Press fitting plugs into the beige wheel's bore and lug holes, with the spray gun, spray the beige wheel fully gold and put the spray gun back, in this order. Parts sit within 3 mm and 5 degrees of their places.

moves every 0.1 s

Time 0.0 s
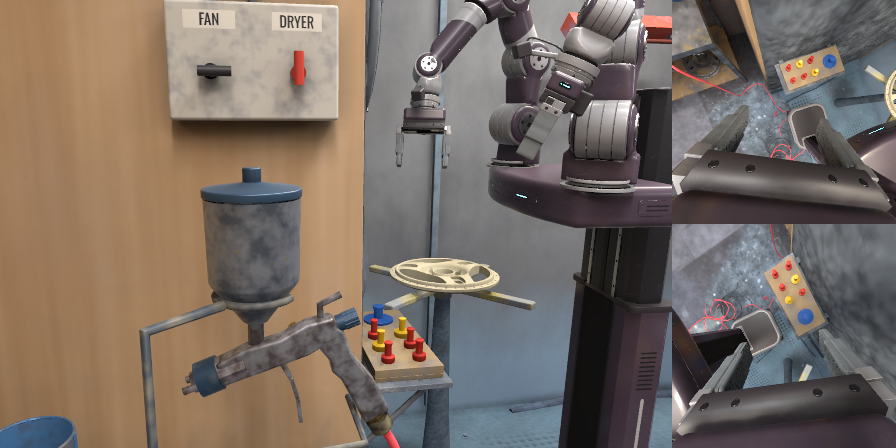C511 R551523549491595470402497518094e604425593 L580511467459590516537500593094e634423517

R498503505500497500500 L498500503
R496504507501497499500 L495498504 B497502499
B491509495
B482517489
B473526484
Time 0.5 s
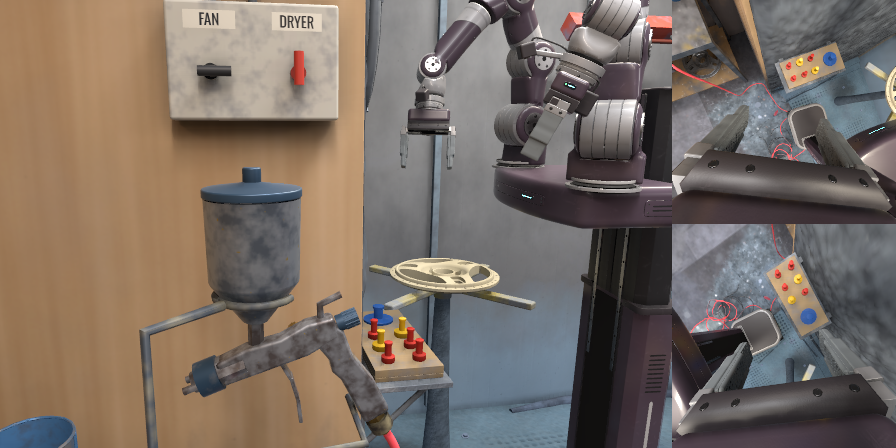C511 R554523548492595471402498519094e608425590 L582511465460590517539500592094e637423514

B465533481
L503499501 B459539478
R501502504500500500500 B455543475
B453545473
B453546473
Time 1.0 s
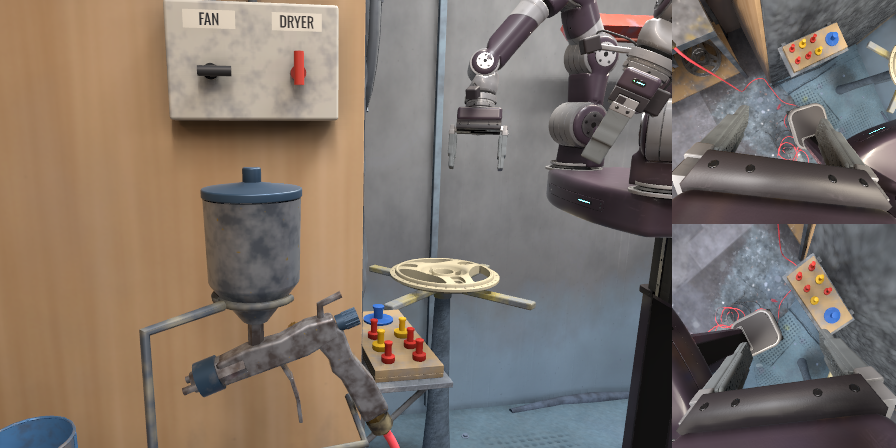C511 R578523536489595472404497527094e635425573 L599511450461590520546500589094e657423495

R498503505 B455544474
B458540476
B463535479
B470528484
B479520488
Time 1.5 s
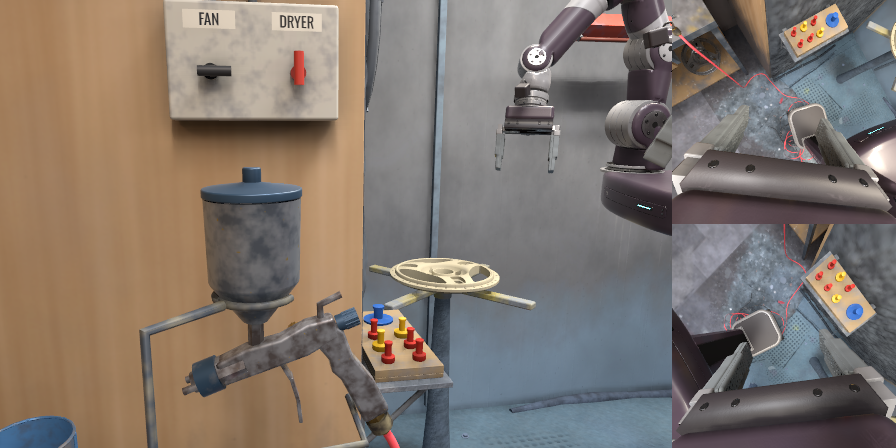C511 R601523521486595473407497537094e659425555 L615511434463590523553500585094e675423475

R495504508500496500500 B488512493
hold
R495504506501495500500 L492499505
R495504503
hold
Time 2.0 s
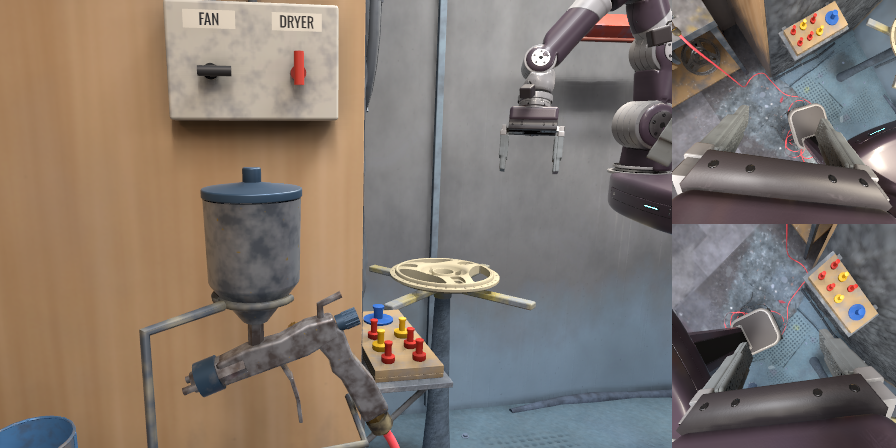C511 R601523521487595473406497535094e661425551 L614511434463590523554500584094e676423471

R500502501500499500500
hold
R500502505
R498503506500500499500
hold
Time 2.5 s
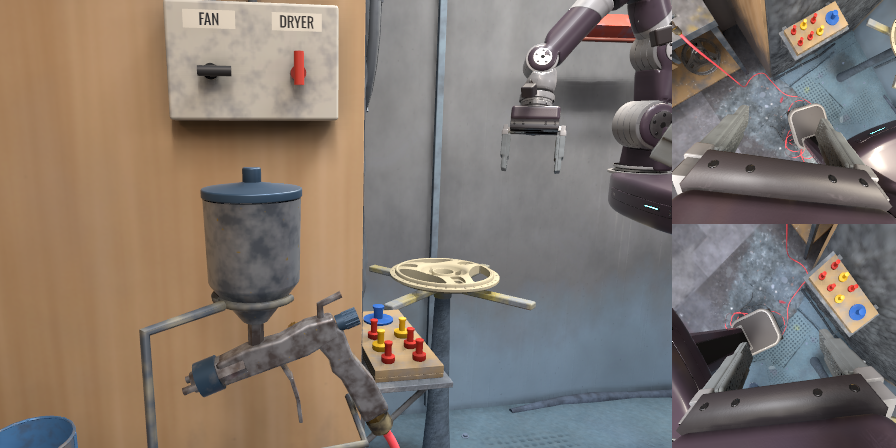C511 R602523520487595473407497536094e661425551 L615511433463590523554500584094e676423471

hold
L497501503500500500500
R499506504 L498503503
R499511504e496508493 L498508504e477504478
R498517505e497516493 L497514504e478512479
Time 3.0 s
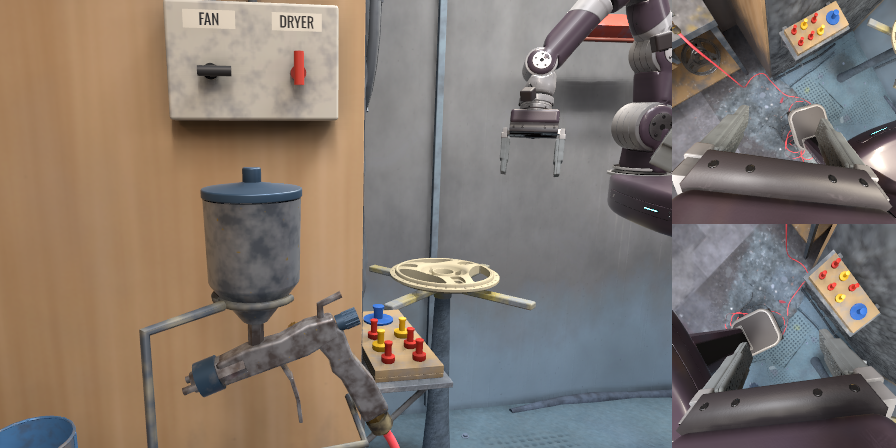C511 R602524520487595473407497536094e661426551 L615513433462590524554500584094e676424471

R498523505e497522493 L497520504e478517478
R497528504e494523492 L496524504e476516475
R498530503e493523492 L496526504e475516474
R499526503e495521492 L497524504e477517476
R499523504e497520493 L497521503e478517478
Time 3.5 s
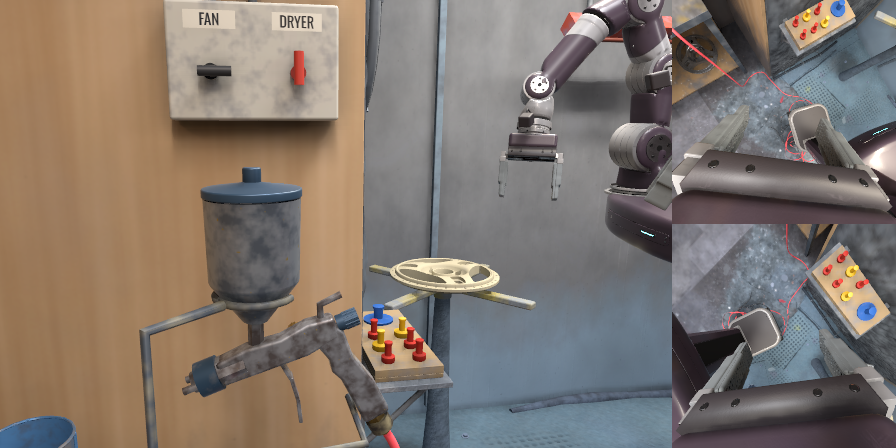C511 R602538520487595473407497535094e660437551 L615526433463590524554500584094e675435470

R498523505e497521493 L497520503e478517478
R498525505e496522493 L497521504e478517478
R498525504500500500500e496522493 L497522504e478517478
R498524503e497521493 L497521503e479517478
R499523503e497521493 L497520503e479517479
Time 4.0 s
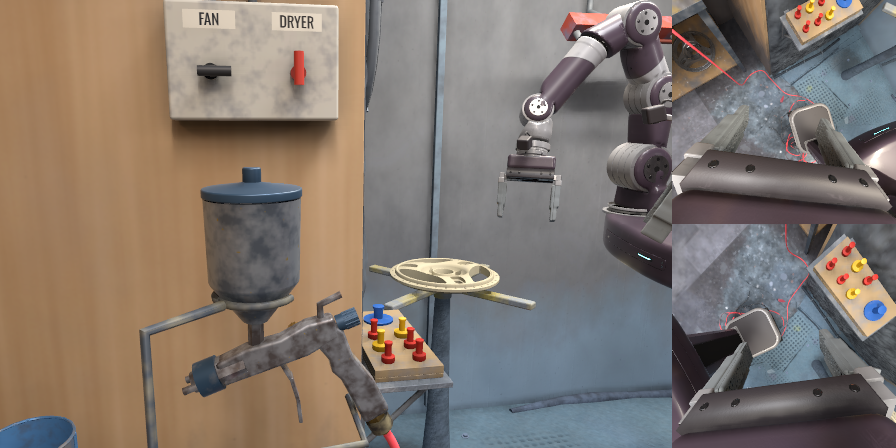C511 R602549520487595473407497536094e660449551 L615538433463590524554500584094e675446470

R499523504e497521493 L497520504e480517479
R499523504e497521493 L497520504e479517479
R498523504e497521493 L497520503e479517479
R498524504e496521493 L497521503e479518478
R498523504e497521494 L497520503e480518480
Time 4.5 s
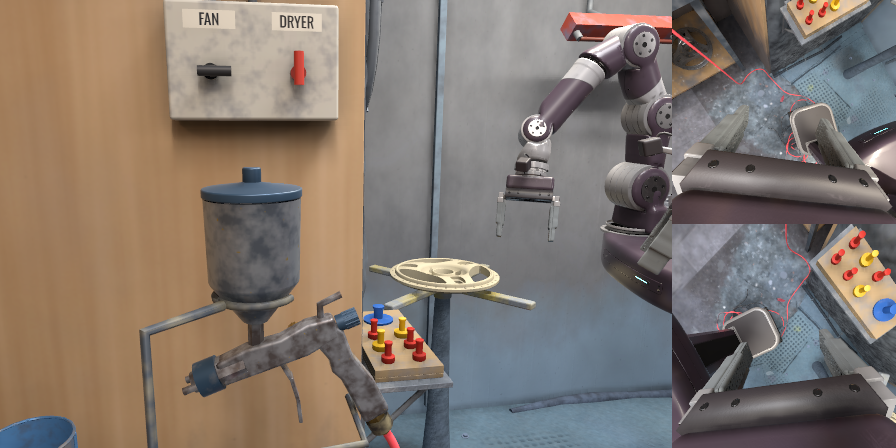C511 R602560520487595473407497535094e660460551 L615549433463590524554500584094e675457470

R499519504e500521494 L497515503e482518482
R499512504e501514494 L497509504e482512483
hold
hold
L497500503
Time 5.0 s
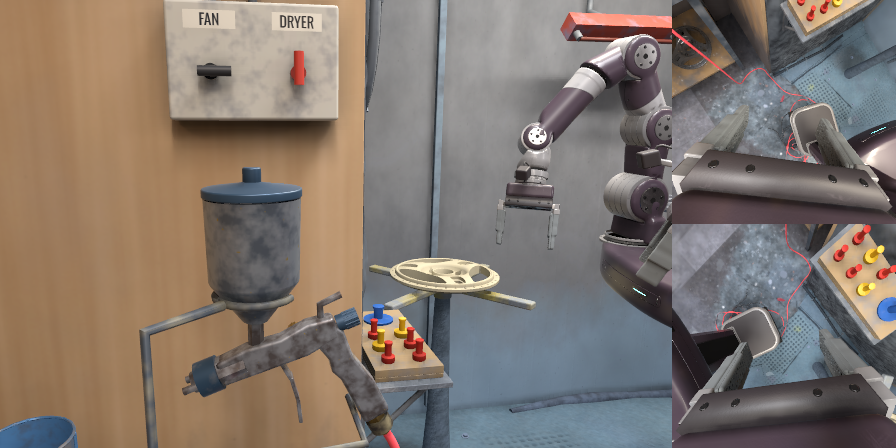C511 R602563520487595473407497535094e662465551 L615552433463590524554500584094e676464471

hold
hold
R490506503499502499460
R480509503498504499460
R467514502497507499460
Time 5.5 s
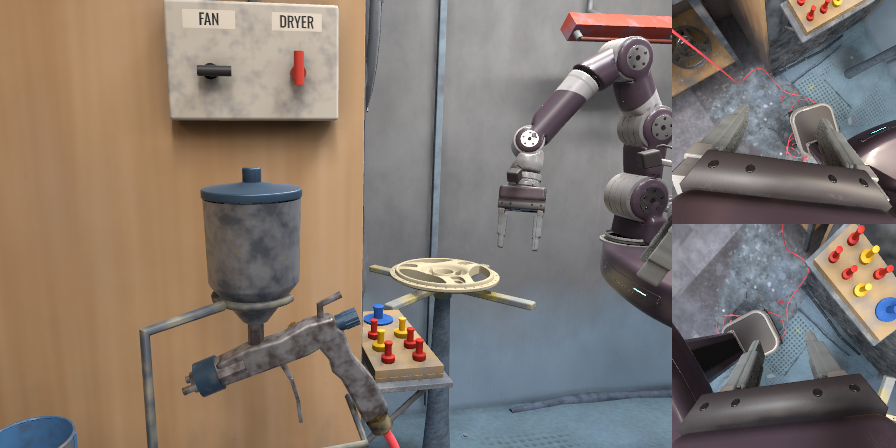C511 R597565520486595472408498539050e657466551 L615552433463590524554500584094e676464471

R456517502496510500481
R449520502495513501500
R446520501495514502500
R445520501494514503500
R445521501494514504500
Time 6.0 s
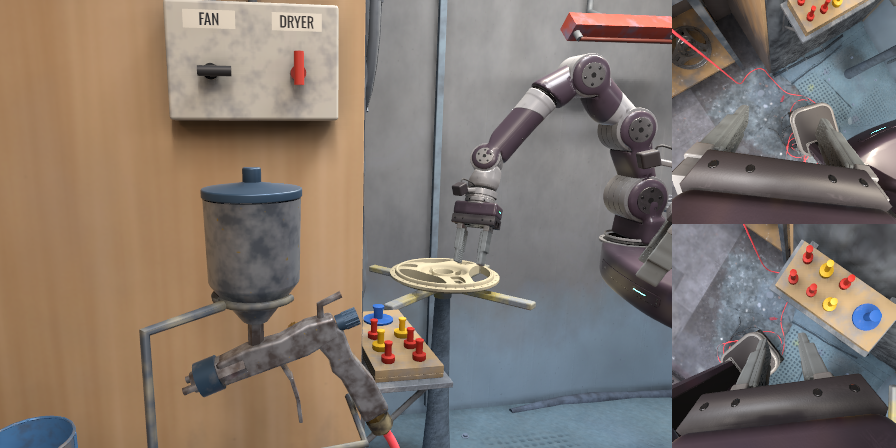C511 R569574520477592467419501559040e636475550 L615552433463590524554500584094e676464471

R445521501493514505500
R444520501493514506500
R444520501493513506500
R444520500492512507500
R444519500492510508500
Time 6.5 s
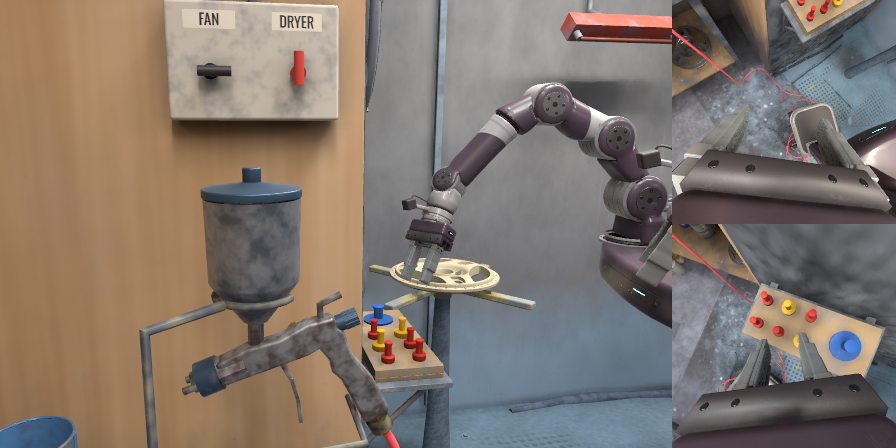C511 R540583520461584463435503576040e618490551 L615552433463590524554500584094e676464471

R446520501493508509500
R450523501495507509500
R459526501497505507500
R475525501498502505500
R491521502
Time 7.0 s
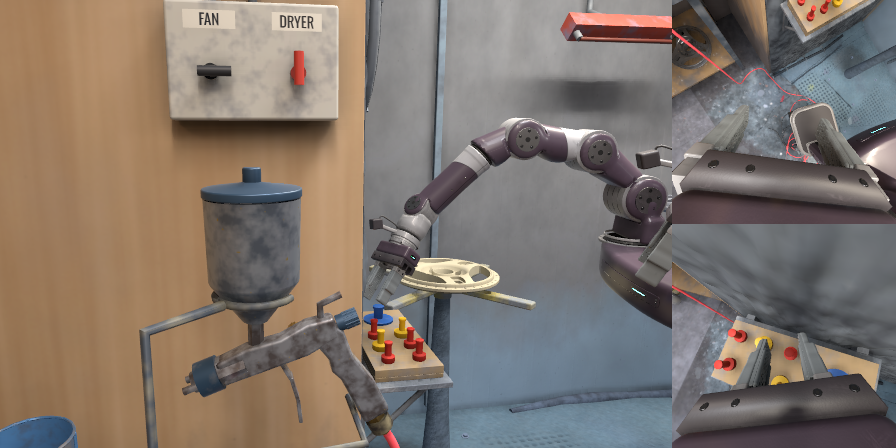C511 R520594520450577461440502580040e605508551 L615552433463590524554500584094e676464471

R499514502 L498500503
R501508502
hold
hold
hold
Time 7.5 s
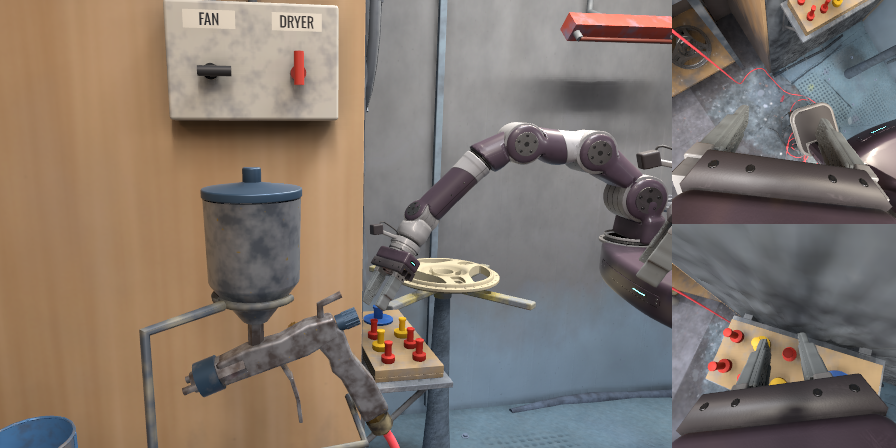C511 R520596520449577461440501580040e605511551 L615552433463590524554500584094e676464471

hold
hold
R501504502
R501505503
R501505503
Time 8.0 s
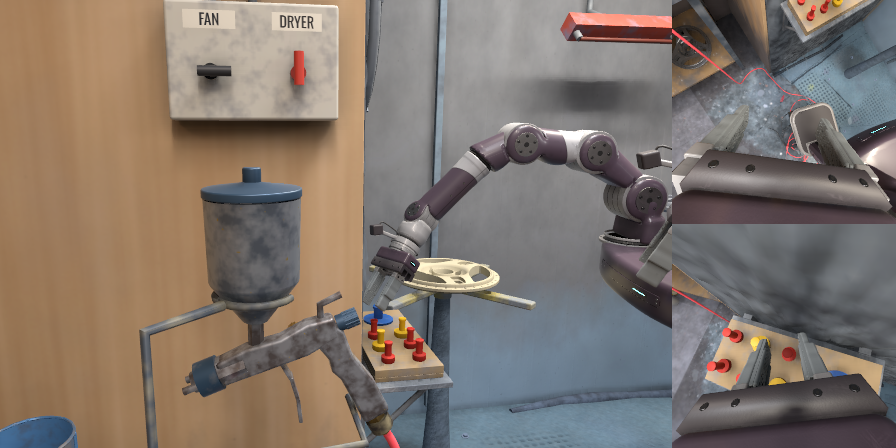C511 R520597520449577461440501580040e604511551 L615552433463590524554500584094e676464471

hold
hold
R501509502500500500490
R501515502
R501520502
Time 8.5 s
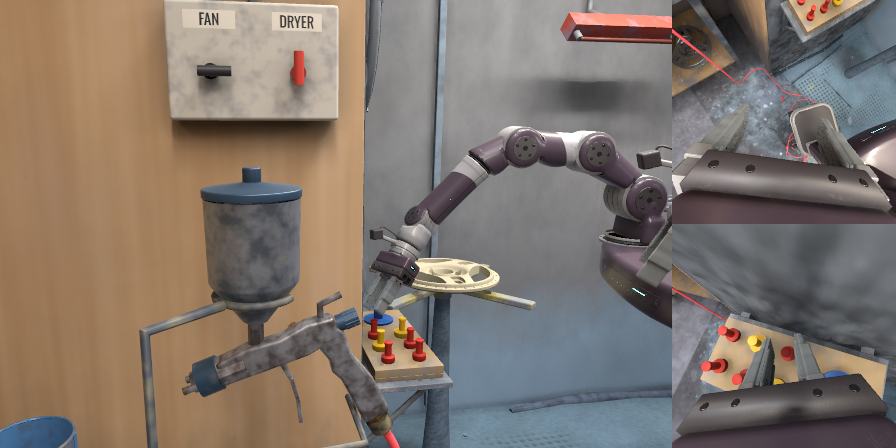C511 R520600520449577461441501580030e604513551 L615552433463590524554500584094e676464471

R501520502
R501518501
R501516501
R500510502
R501506502
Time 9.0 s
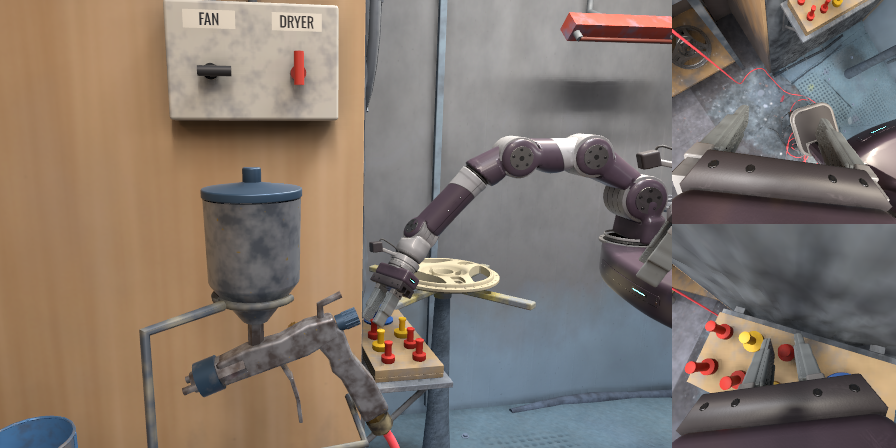C511 R520606520449577461440501580030e602519551 L615552433463590524554500584094e676464471

hold
R501503502500500499470
R501503502
hold
hold
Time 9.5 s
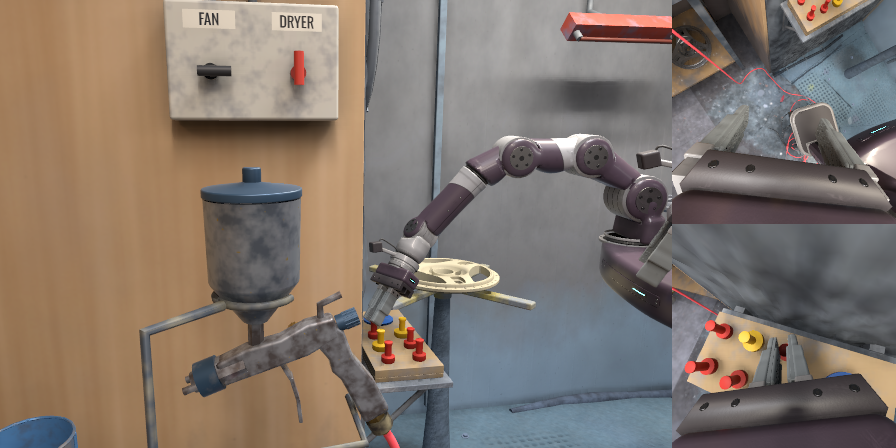C511 R520606520449577461441501580014e602519551 L615552433463590524554500584094e675464471

hold
hold
hold
hold
R501495501
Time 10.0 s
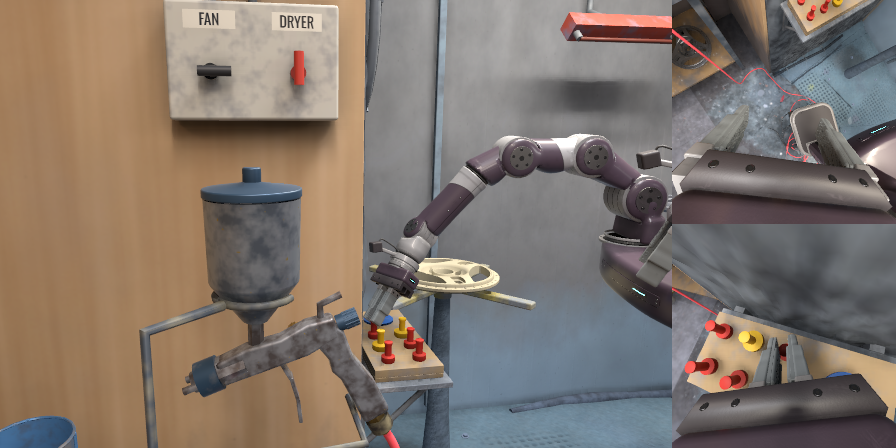C511 R520606520449577461441501580014e602519551 L615552433463590524554500584094e675464471

R501485502
R501470503
R503462508500501500500
R508466522500504500500
R514476537500507499500
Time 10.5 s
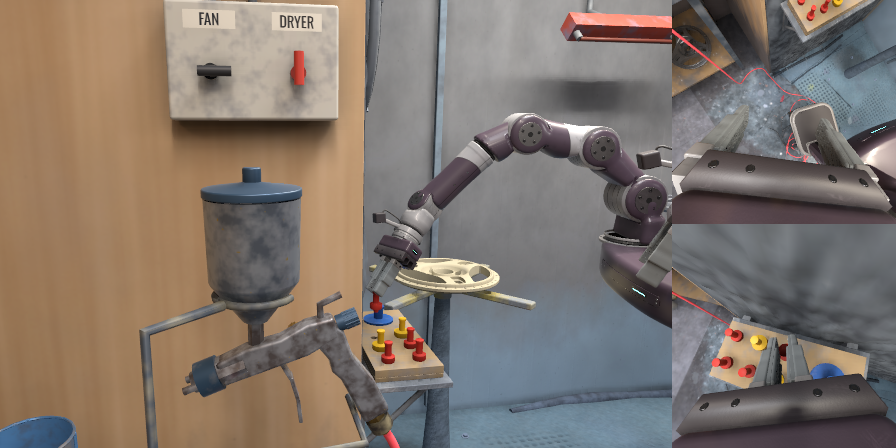C511 R522589526446576464444500583014e607506553 L615552433463590524554500584094e675464471

R517489548500509499500
R518499553500510499500
R519504555500511499500
R519504555500511499500
R519504555500511499500
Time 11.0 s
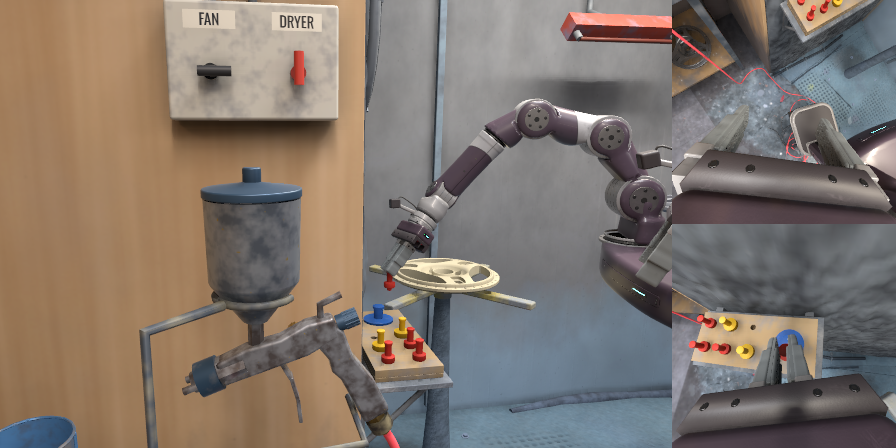C511 R533586552440576474461501592014e616498564 L615552433463590524554500584094e675464471

R520505555500511498500
R519505555501512498500
R518506555501512499500
R518505555500511499500
R518505555500511499500
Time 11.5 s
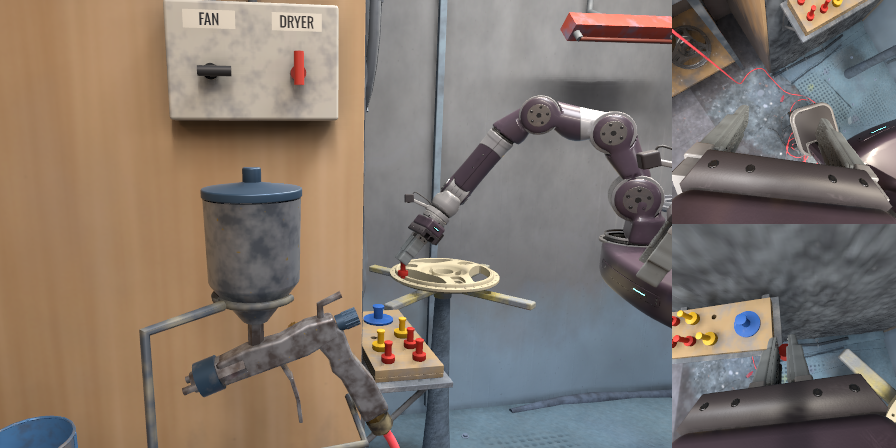C511 R544587580437577486480501598014e624496575 L615552433463590524554500584094e675464471

R517506556501511499500
R517506556501512500500
R517507555500512500500
R517507556500511499500
R516507556501511499500
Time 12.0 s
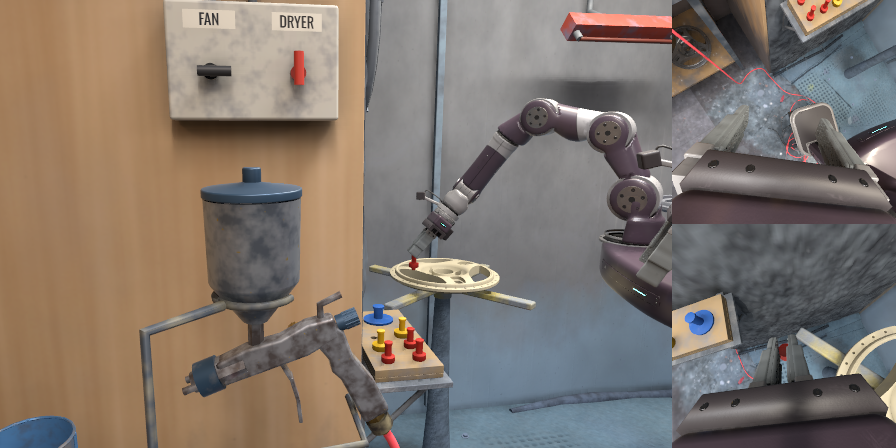C511 R555589608436577499500501600014e630497586 L615552433463590524554500584094e675464471

R516506556501511500500
R516507556501512500500
R516507556500512500500
R516507556500511500500
R516508556501511499500
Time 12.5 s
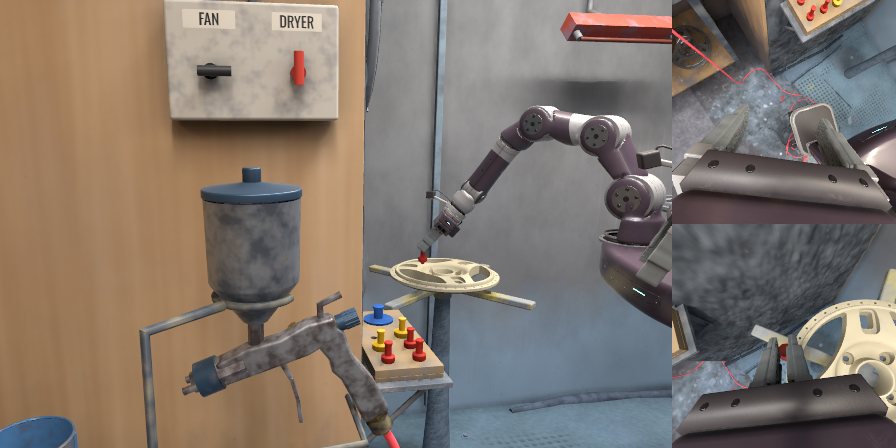C511 R566592636437577512520501598014e635501598 L615552433463590524554500584094e675464471

R515508556501511499500
R515508557501511500500
R516508558501512501500
R516508558501512500500
R516508557501511500500
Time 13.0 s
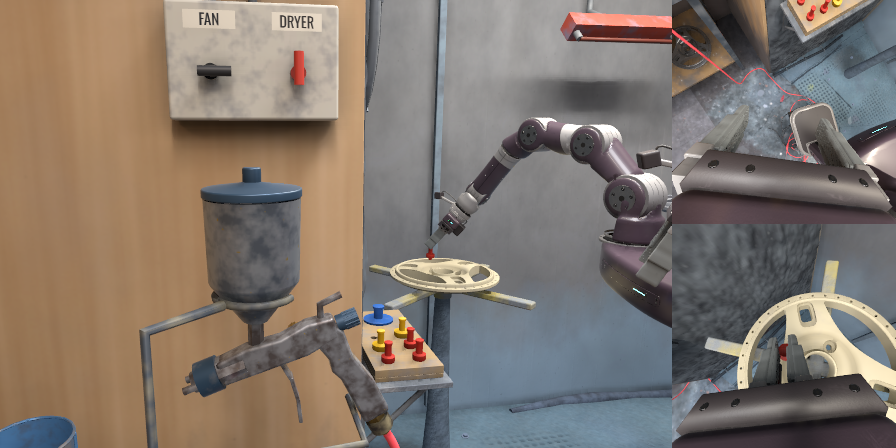C511 R578596663441577524539501592014e639509611 L615552433463590524554500584094e675463471

R515508557501511500500
R514511554501511500500
R511515548501509500500
R505517532501505501500
R499517516
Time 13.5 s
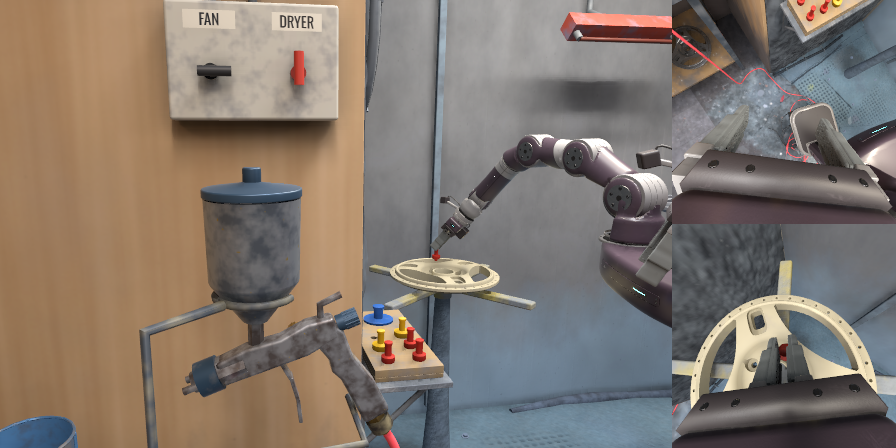C511 R586603683445577533551501586014e642520621 L615552433463590524554500584094e675463471

R495512508501501500500
R495506506
hold
hold
R492506504
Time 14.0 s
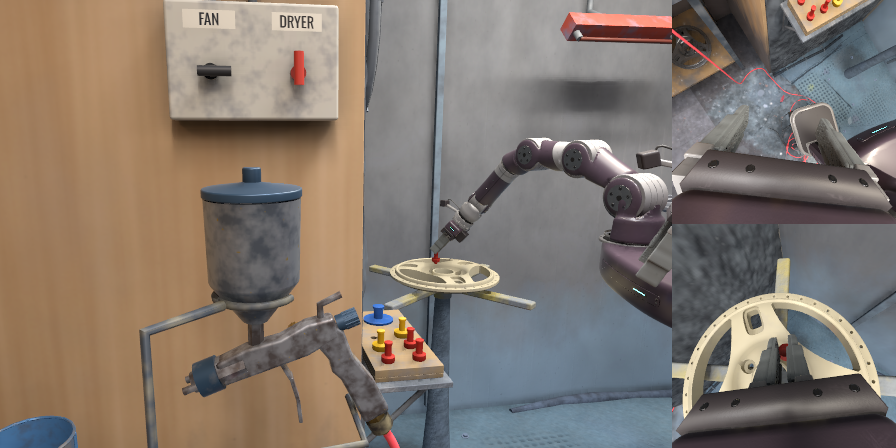C511 R586605683445577534552500585014e642523621 L615552433463590524554500584094e675463471

R490512502
R490516503
R492517504
R494516506
R495515506
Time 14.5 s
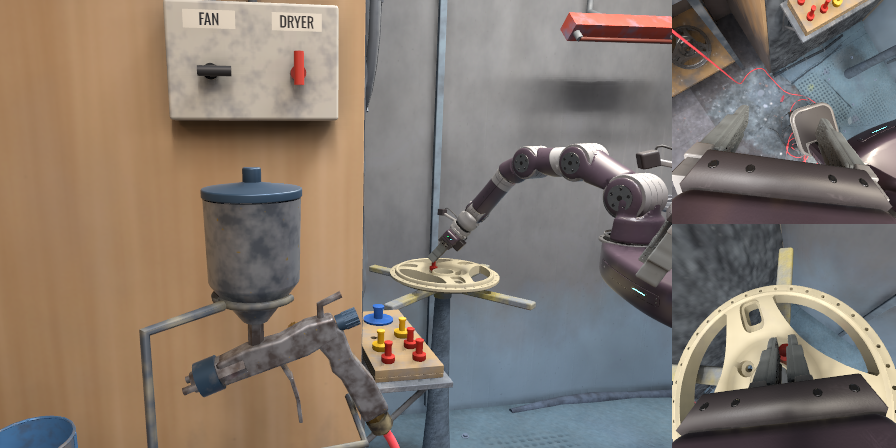C511 R584613682445577533552500585014e640528621 L615552433463590524554500584094e675463471

R495512507
R495510506
R496509506
R495509506
R495506506
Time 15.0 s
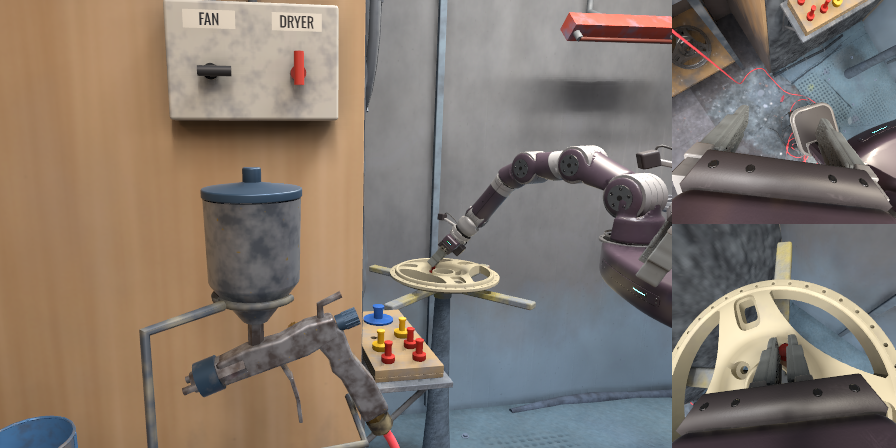C511 R584617682445577534552499585014e640532622 L615552433463590524554500584094e675463471

hold
hold
R496505505
R496506505
hold
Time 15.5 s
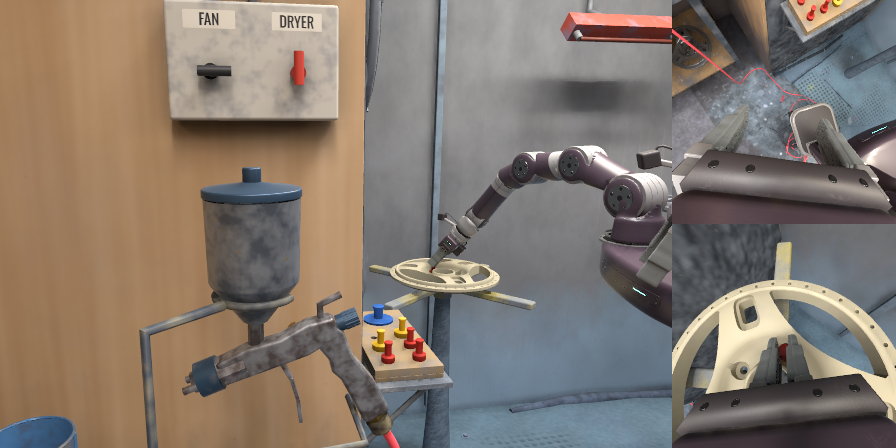C511 R584617682445576534552499585014e640533622 L615552433463590524554500584094e675463471

R495507505
hold
hold
R496503505
R496500505
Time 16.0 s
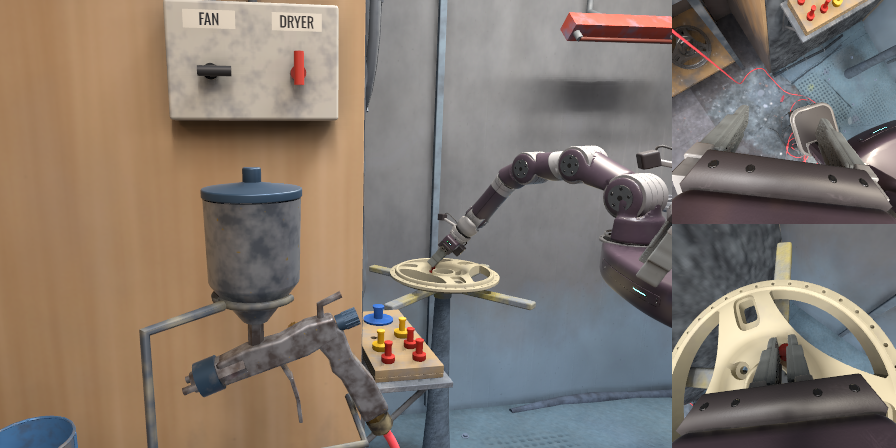C511 R584617682445576534552499585014e640533622 L615552433463590524554500584094e675463471

hold
hold
hold
hold
R496501505499500500515
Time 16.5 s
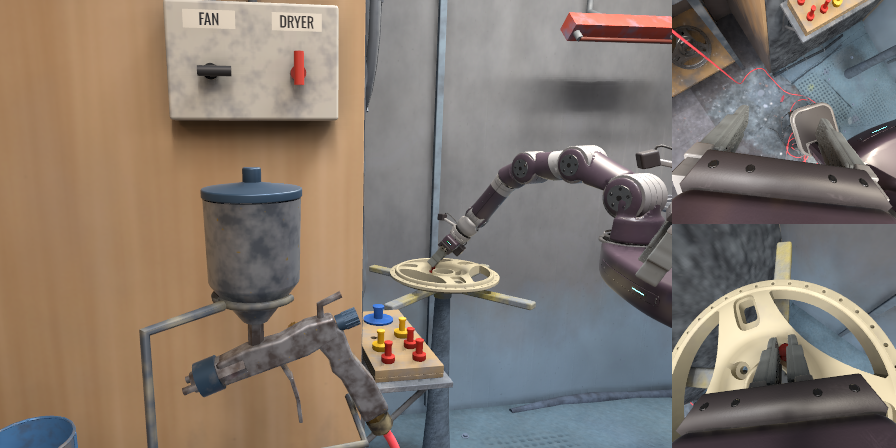C511 R584617682445576534552499585014e640532622 L615552433463590524554500584094e675463471

R496501505499500500509
hold
R495502507
hold
hold
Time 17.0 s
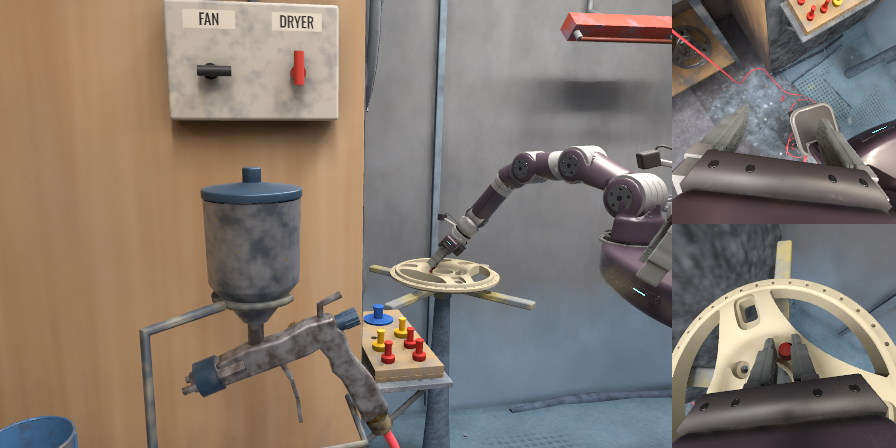C511 R584617682445577533552500585023e640532622 L615552433463590524554500584094e675463471

hold
hold
hold
hold
R494502507
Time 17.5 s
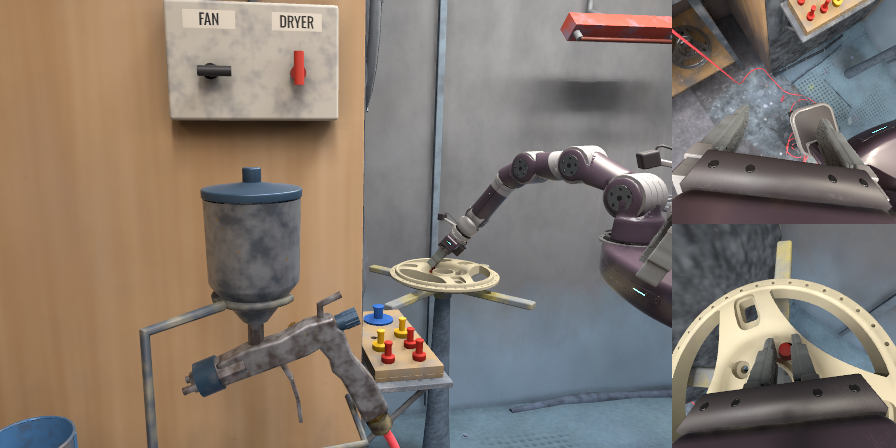C511 R584617682445577534552500585023e640532622 L615552433463590524554500584094e675463471

hold
hold
hold
R495492506
R495482506
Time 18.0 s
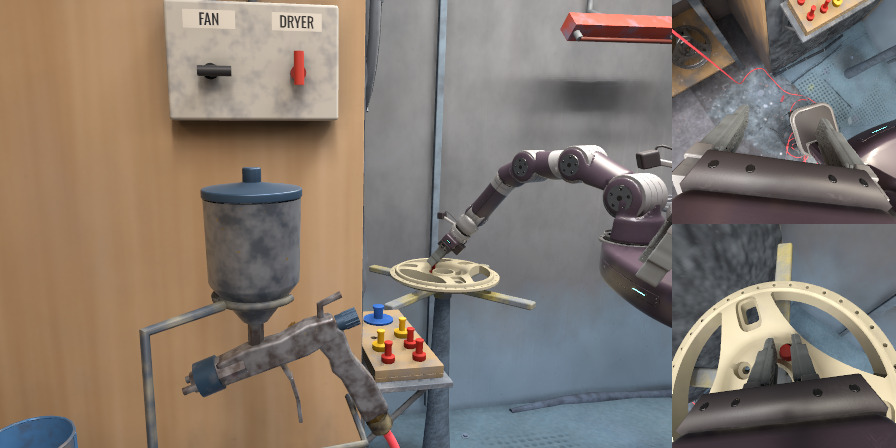C511 R583614682445577534552500585023e640531622 L615552433463590524554500584094e675463471

R494469503500499500500
R493462496500497500517
R490465480499494500500
R486476463499491499500
R484487452499489499500
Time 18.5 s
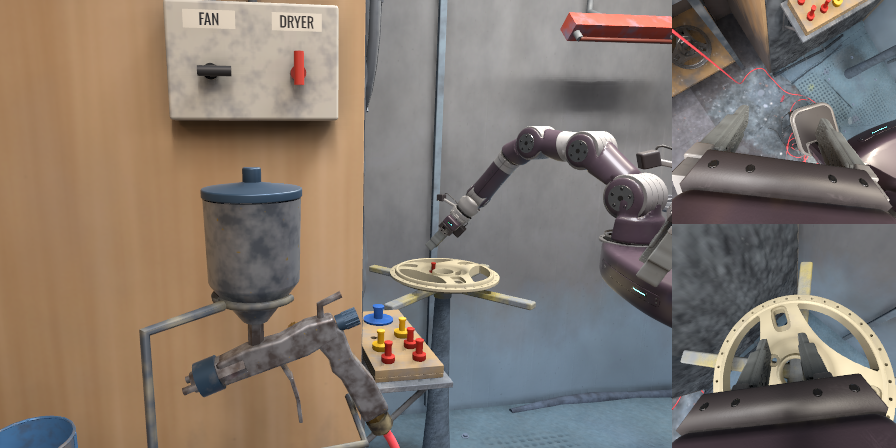C511 R580598670443577529544500590040e640514616 L615552433463590523554500584094e675463471

R483493448499487499500
R484496447499487499500
R484497446499487499500
R485498446499487499500
R485498446499487500500
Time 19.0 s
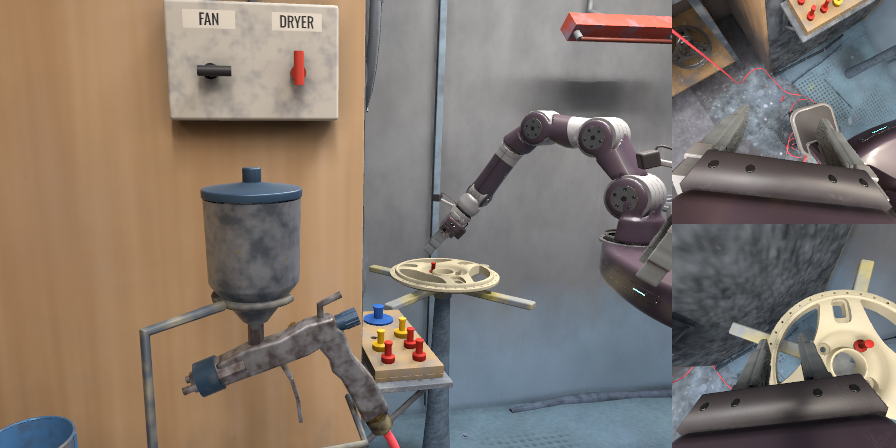C511 R572595641439577516523499597040e637504603 L615552433463590523554500584094e675464471

R485497446499487500500
R485497446499487499500
R485497446499487499500
R485498445498487499500
R485498445498487499500
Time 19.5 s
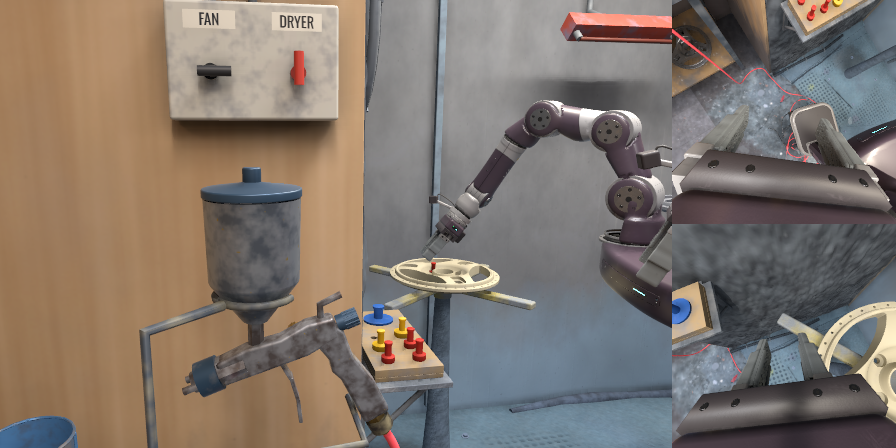C511 R564593612437578501501499600040e635498590 L615552433463590524554500584094e675464471

R485498445499487500500
R485499445499487500500
R486499445499487499500
R486499446499487499500
R485499446499487500500
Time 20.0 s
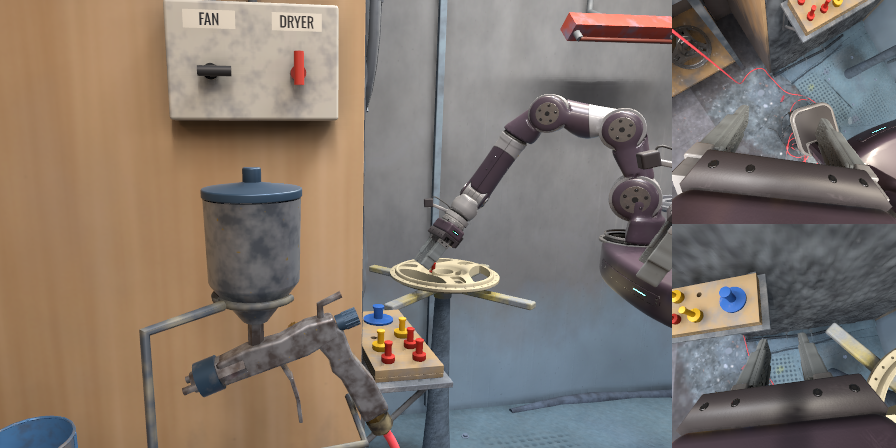C511 R557591582439578487479500598040e631495578 L615552433463590524554500584094e675464471

R486500445499487500500
R486500445499487500500
R486500445499487500500
R486500446499487500500
R486501445500487500500
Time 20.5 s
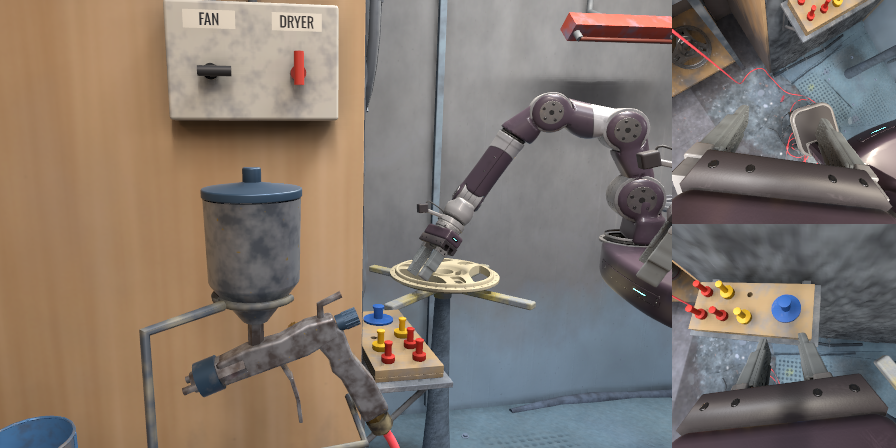C511 R550590553444579474458500591040e626494566 L615552433463590524554500584094e675464471

R486501445500487500500
R487501445499487499500
R487501446499487499500
R487502446499487500500
R488503446499487500500
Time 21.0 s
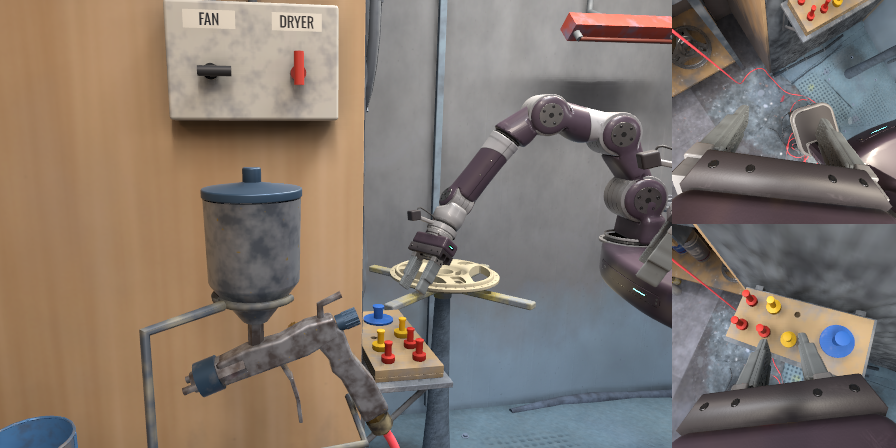C511 R542590524452579462438501579040e619496555 L615552433463590524554500584094e675464471

R489505449499488500500
R491507455500489500500
R495513471500493500500
R498517488
R499514499
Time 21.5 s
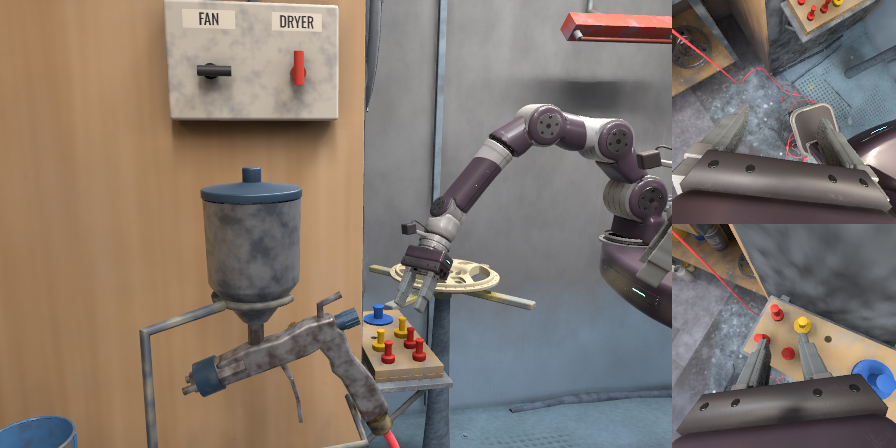C511 R538594508457579456429501570040e613501546 L615552433463590524554500584094e676464471

hold
R501505502
hold
hold
hold
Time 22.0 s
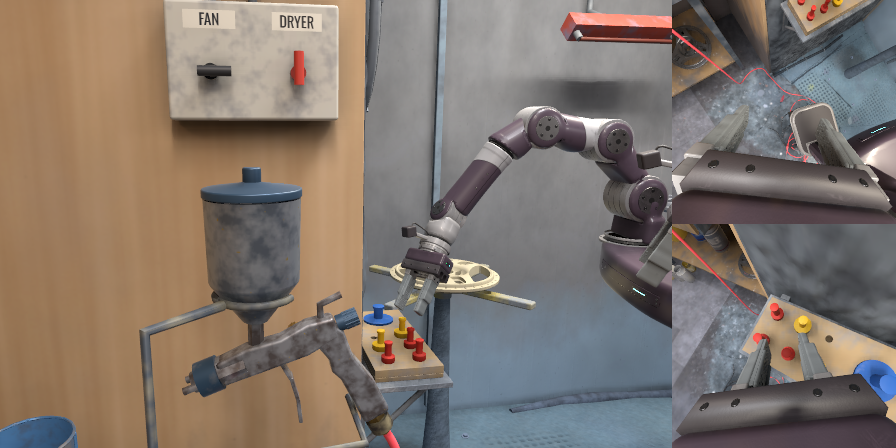C511 R538595508457579456429501570040e612502546 L615552433463590524554500584094e676464471

hold
hold
hold
hold
hold
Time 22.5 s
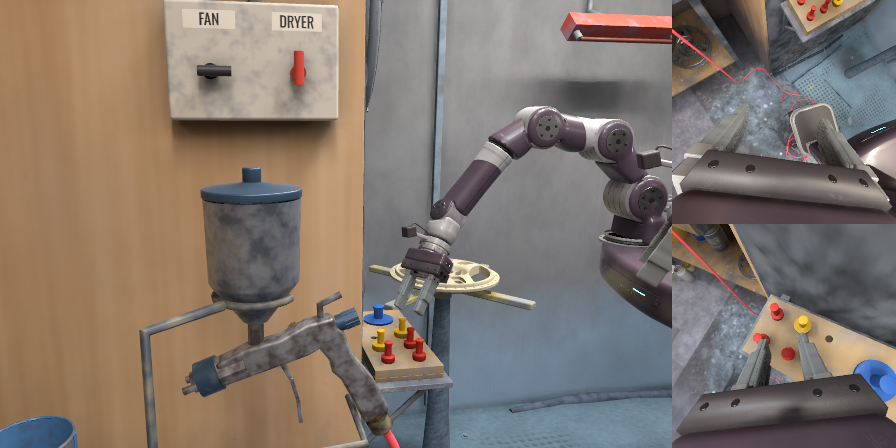C511 R538595508457579456429501570040e612502546 L615552433463590524554500584094e676464471

R502510501500500500490
R502516501
R502521501
R501522501
R501522501
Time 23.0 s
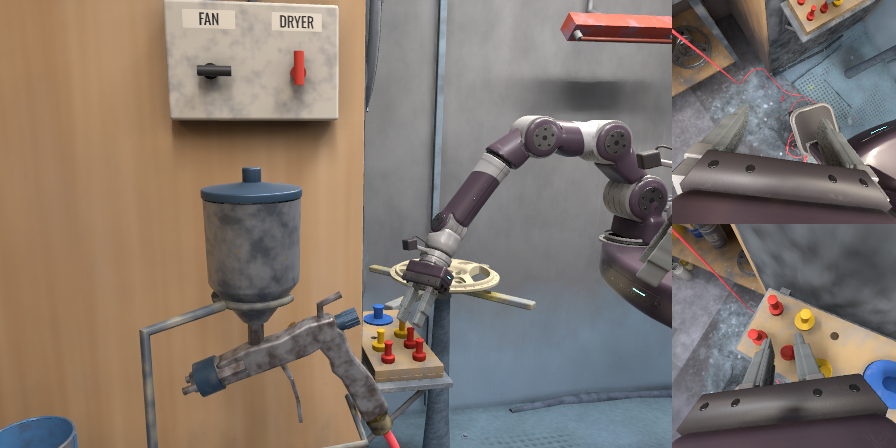C511 R539602507457579456429500570030e611507546 L615552433463590524554500584094e676464471

R501518501
R501510502
R501505502
hold
R500503502499500499470
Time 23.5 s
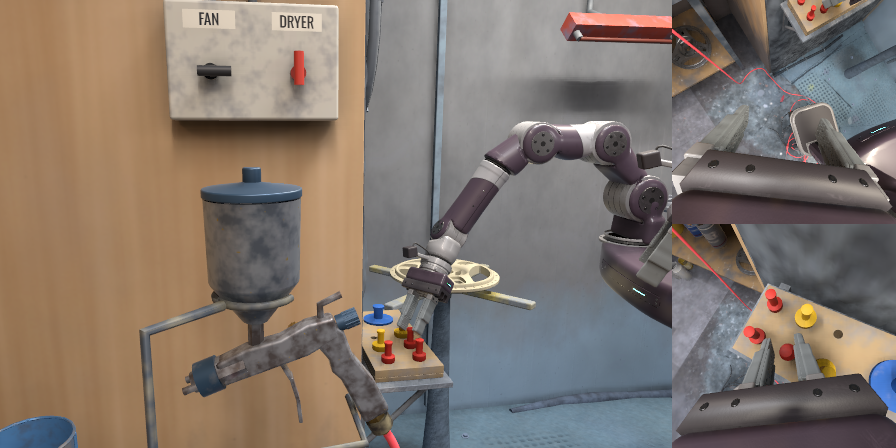C511 R539606507457579456429500570030e610510545 L615552433463590524554500584094e676464471

hold
hold
hold
hold
hold
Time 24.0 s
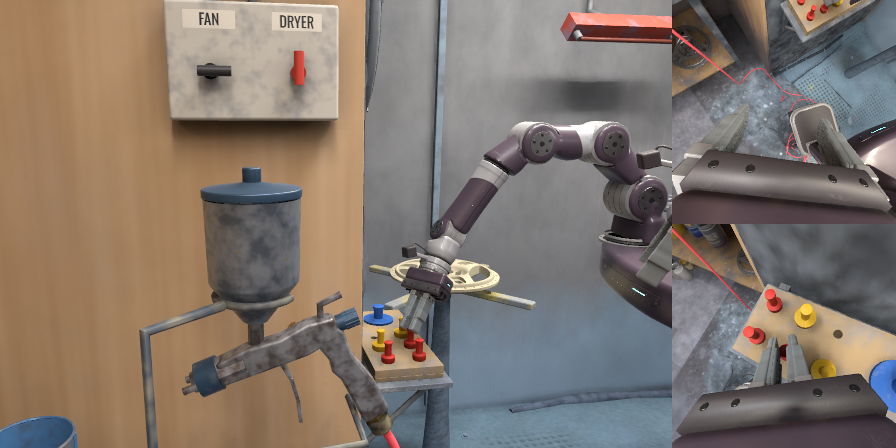C511 R539606507457579455429501570014e610511546 L615552433463590524554500584094e676464471

hold
hold
R501494502
R501483502
R501468504
